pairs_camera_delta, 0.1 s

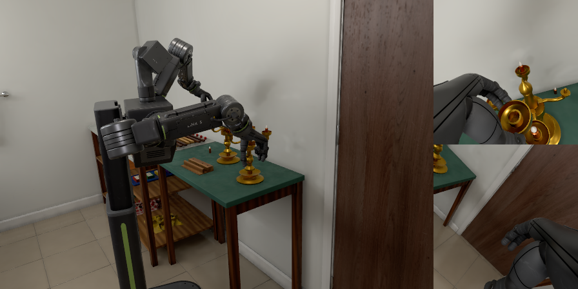R 112 48 1058, 6 95 29, 79 -22 57, 55, tips 13 5 105, 20 73 106, 5 73 105, -8 34 55, -17 33 50. L -45 -208 1928, 29 95 7, -65 25 -71, 41, tips 13 -10 104, 20 -65 105, 5 -63 105, -9 -35 47, -18 -36 43. Base. Camera 695, -6 -95 -29

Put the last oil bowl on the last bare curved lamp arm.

R: position x=+0 y=+0 z=+0 thumb thumb_x=+0 thumb_y=+0 thumb_z=+0 index index_x=+0 index_y=+0 index_z=+0 middle middle_x=+0 middle_y=+1 middle_z=+0 ring ring_x=+0 ring_y=+0 ring_z=+0 little little_x=+0 little_y=+0 little_z=+0 | L: position x=+63 y=+3 z=-22 rotation rx=+1.2 ry=+10.9 rz=+3.5 grip=-15 thumb thumb_x=+1 thumb_y=-15 thumb_z=-2 index index_x=-1 index_y=+8 index_z=-1 middle middle_x=+0 middle_y=+5 middle_z=-1 ring ring_x=+0 ring_y=+0 ring_z=+0 little little_x=+0 little_y=+0 little_z=+0 | base forward=+0 left=+0 turn_left=+0.0
